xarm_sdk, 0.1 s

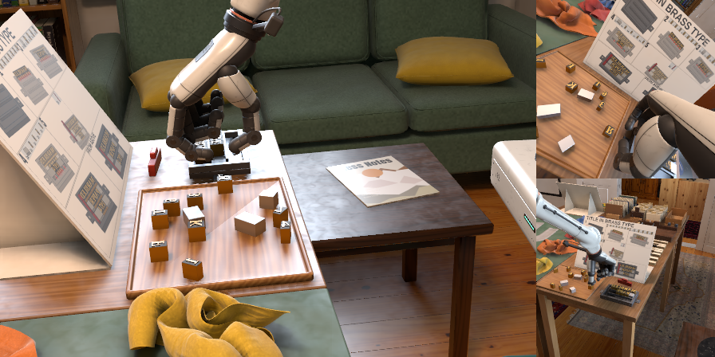R 611 -55 49, -17 -2 -99, 98 9 -17, 10, tips 25 44 155, 25 89 156, 9 61 105, -14 56 93, -30 56 84. Camera 503 997 474, 4 -91 -40, -100 -2 -5
arm.set_servo_cartesian([611.3, -55.4, 49.2, -170.2, 0.1, 95.3])
arm.set_gripper_position(63)
arm.move_thumb(24.7, 43.9, 154.7)
arm.move_index(24.7, 89.2, 156.2)
arm.move_middle(9.0, 61.4, 104.6)
arm.move_ring(-14.2, 56.1, 92.7)
arm.move_little(-30.1, 55.7, 84.3)

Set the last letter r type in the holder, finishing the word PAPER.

arm.set_servo_cartesian([609.0, -40.2, 40.4, -170.1, 0.0, 95.3])
arm.move_thumb(24.8, 43.4, 154.8)
arm.move_index(24.3, 88.9, 156.1)
arm.move_middle(9.0, 61.6, 105.1)
arm.move_ring(-14.2, 57.1, 93.7)
arm.move_little(-29.8, 56.1, 83.6)
